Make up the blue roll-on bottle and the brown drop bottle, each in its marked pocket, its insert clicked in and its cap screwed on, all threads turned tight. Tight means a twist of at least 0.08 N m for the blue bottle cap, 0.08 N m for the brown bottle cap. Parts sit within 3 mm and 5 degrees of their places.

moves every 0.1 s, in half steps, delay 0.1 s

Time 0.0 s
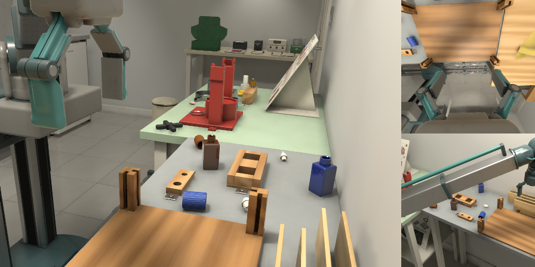C519 R473525332500600500473500404096e463476353

hold
R511504509500498500500
R525510523500496500460
R553522549502488496460
R580532574501478488460
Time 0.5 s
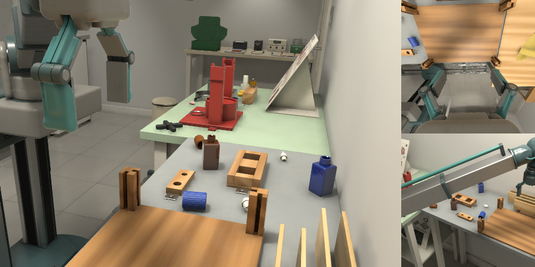C519 R475526334500600500474500403086e464476354

R599542593501468480466
R610544602501464474500
R612546604500462470500
R614544606500462468500
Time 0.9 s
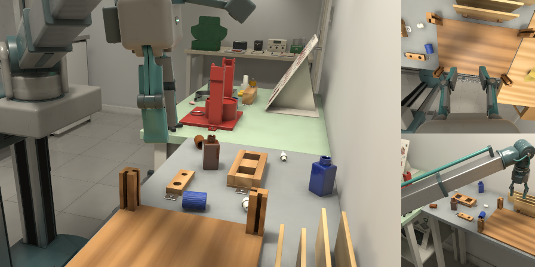C519 R492532349511599502492503400047e472482367

R614546606500462466500
R616546606502462466500
R616546606502464466500
R614544606502464468500
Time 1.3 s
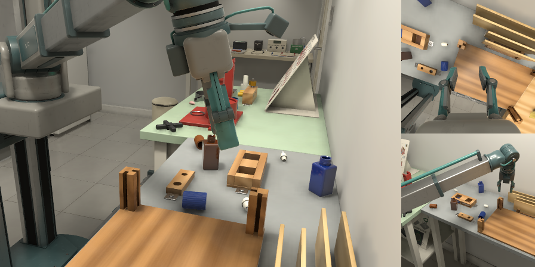C519 R511540367529596507515503401047e480491382

R614544608504466468500
R614544608504468468500
R614546606506470468500
R612546604506472470500
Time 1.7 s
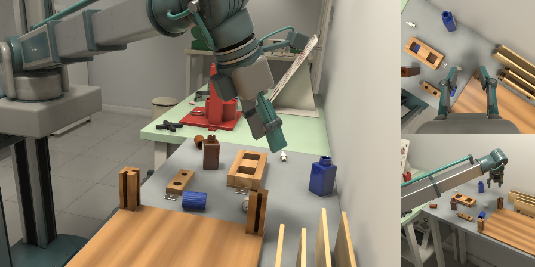C519 R530548386544589516534500406047e488501394

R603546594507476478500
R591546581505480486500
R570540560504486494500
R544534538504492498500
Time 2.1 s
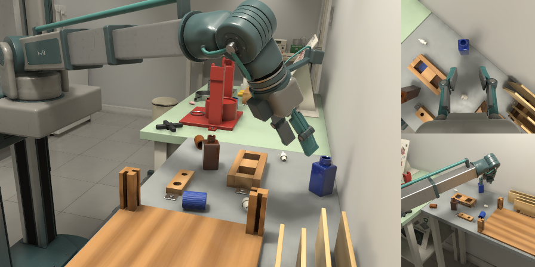C519 R547556402551582525547498412047e499512404

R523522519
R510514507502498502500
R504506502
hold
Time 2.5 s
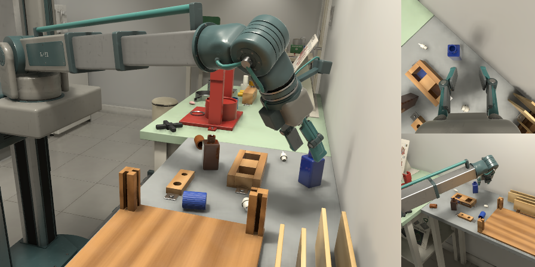C519 R551560405550582528549500413047e505516406

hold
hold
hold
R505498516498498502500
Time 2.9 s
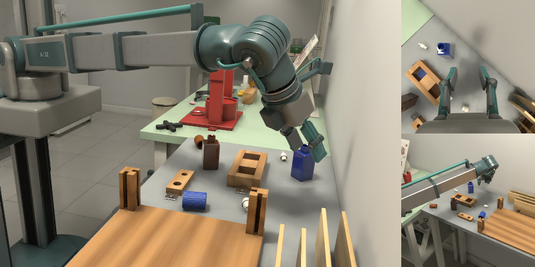C519 R551560405550582528549500413047e505516406

R512494531495498510507
R519492557486498529500
R524488573477500549500
R529488583468504564500
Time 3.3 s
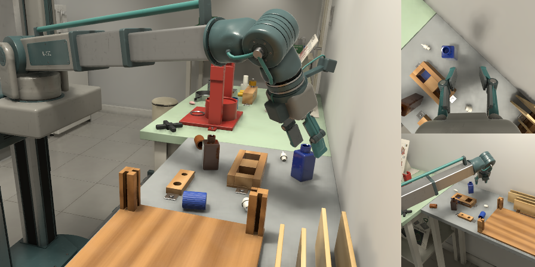C519 R553559411542587525550500413052e509514411

R529488585464508566500
R526496579465508556500
R524504567472506542500
R515514545483504527500
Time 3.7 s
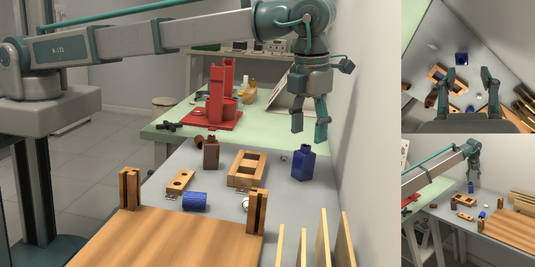C519 R558558425509599505547500412054e530506432

R509520524
R502516508
hold
R500504500
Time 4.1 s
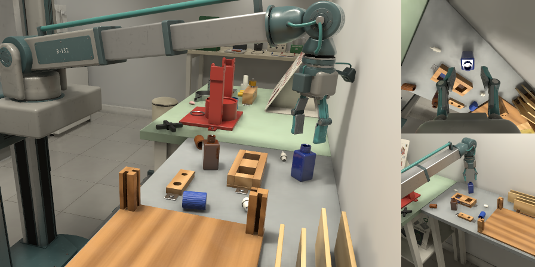C519 R559560429500600499545499411054e537507441

hold
hold
R500500500
R500508500502500502500
R500526500
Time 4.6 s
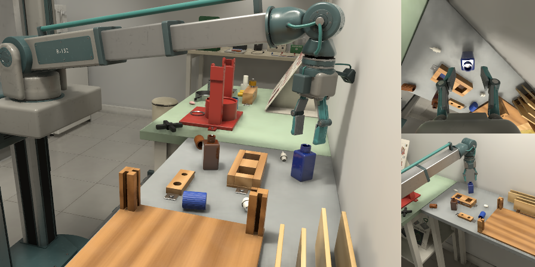C519 R559561429501600500545499411054e537508441

R500542500
R500552500502500500500
R500552502
R500544500
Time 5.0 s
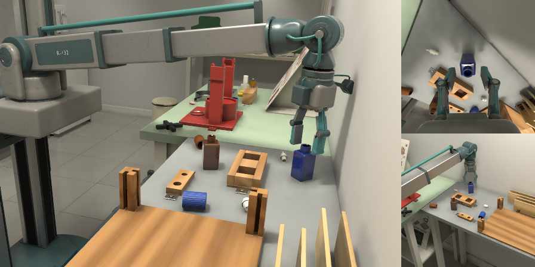C519 R559567429500600501545501411054e538513441

R500536500
R500524500
R500514500
hold
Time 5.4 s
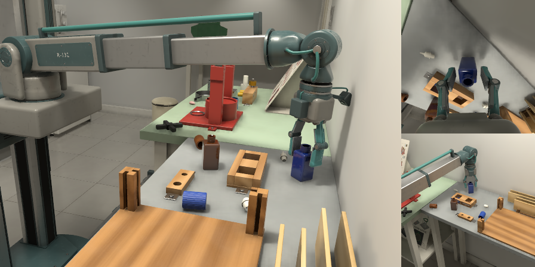C519 R559573429500600501545501411054e538519440

hold
R500500500500500500460
R500500500500500500460
R500500500500500500460
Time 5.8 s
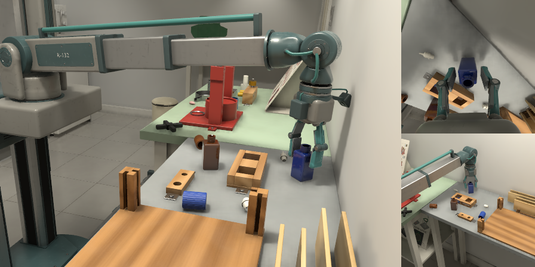C519 R559574429500600501545501411051e538519440

R500500500500500500460
R500500500500500500464
hold
hold
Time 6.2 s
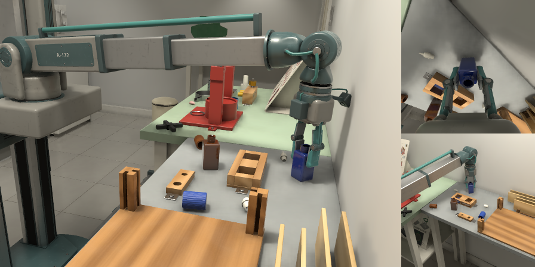C519 R559574429500600501545501411035e538519440

hold
R498482502498504498500
R490464505498514496500
R463444518498540496500
R432438532500568496500
R402448546500588498500
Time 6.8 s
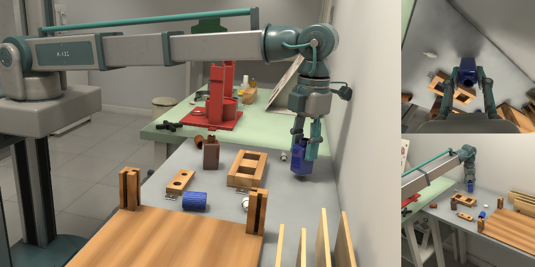C519 R558569430502600500538499407035e535515442

R389460550502594500500
R395482548502580502500
R410498541502560502500
R442512529502536504500
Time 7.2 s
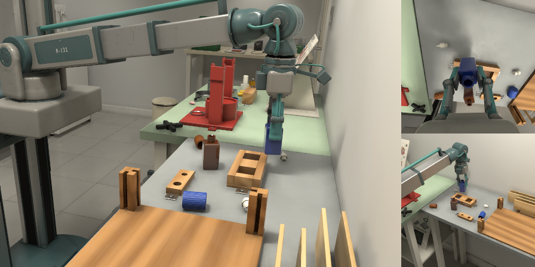C519 R540562438502600499488500401035e518509450

R469520516
hold
R498510500
hold
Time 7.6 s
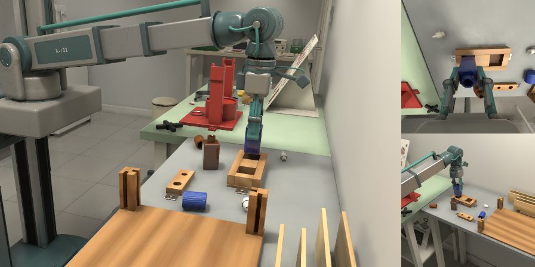C519 R533564441501600500473500404035e511511453

R500500500
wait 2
R500504500
R500510500
R500516500
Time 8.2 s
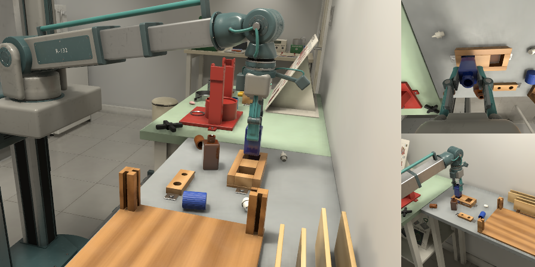C519 R533564441501600500473500404035e511512453

R500518500
R500522500
R500526500
R498526500
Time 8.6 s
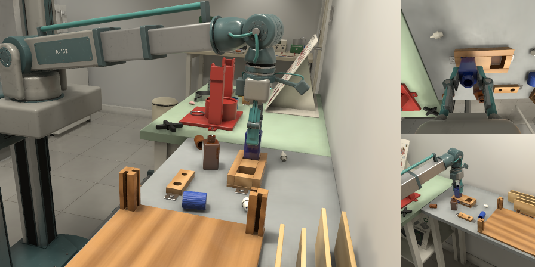C519 R533567441501600500473500404035e511514453

R498524500
R500516500
R500510500
hold
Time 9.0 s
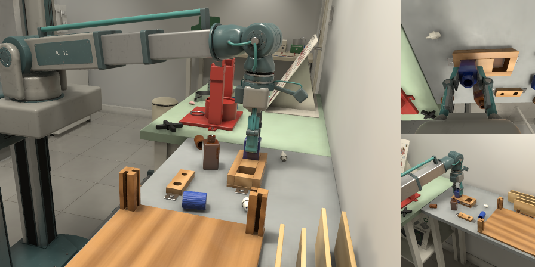C519 R533572441501600500473500404035e511518453

R500502500
hold
hold
R500500500500500500519
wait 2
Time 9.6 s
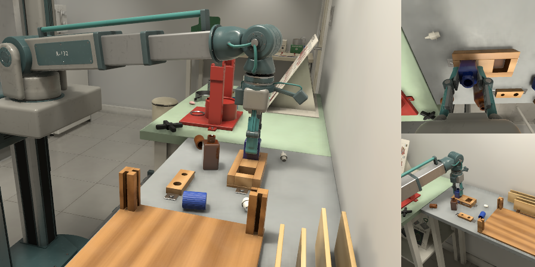C519 R533572441501600500473500404035e511518453

hold
hold
hold
R500490500500500498500
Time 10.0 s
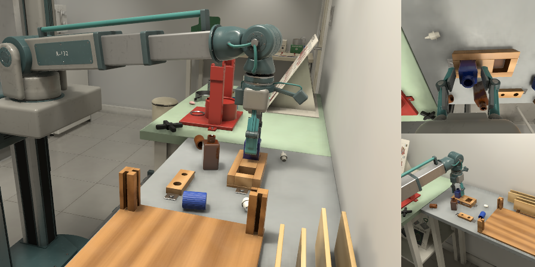C519 R533572441501600500473500404054e511518453

R500468500498500496500
R494432498493496490500
R484394497491492486500
R452392497491476488500
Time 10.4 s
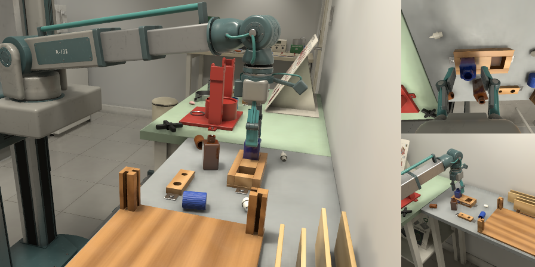C519 R532565441504600498474499404054e509514454

R409426493496456498500
R383476493498446508500
R381518491503450514500
R410538495505464514500
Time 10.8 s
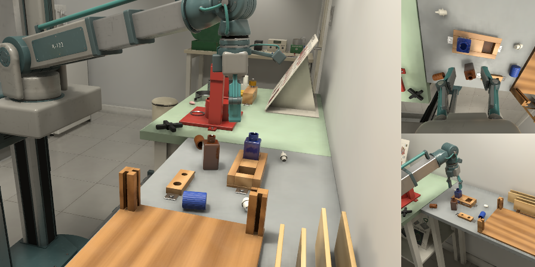C519 R518554440506600497497497400054e496503454

R446542497505480510500
R476532499
R492518498502498504500
hold
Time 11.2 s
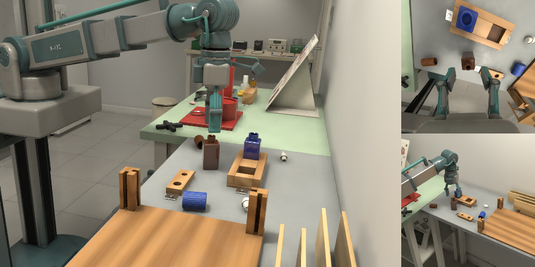C519 R509560439501600500509499400054e488508453

hold
hold
R502518500
R504536500500502500500
